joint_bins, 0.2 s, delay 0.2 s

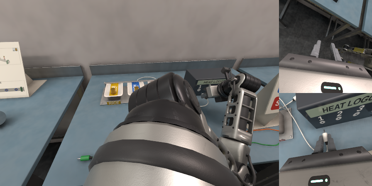R joints -39 0 122 108 -120 89 -27, -173 -602 50, 21 -60 -77, -94 -33 0, 14. L joints 62 39 -41 66 -87 89 -43, 570 221 105, 12 -63 -77, -89 -41 20, 32. Torso joints 416. Base. Head -77 38. Camera 59 -84 422, 17 -77 -61, -98 -22 0

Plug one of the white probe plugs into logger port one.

128 128 128 128 128 128 128 0 128 128 128 128 128 128 128 74 128 128 128 128 128 128
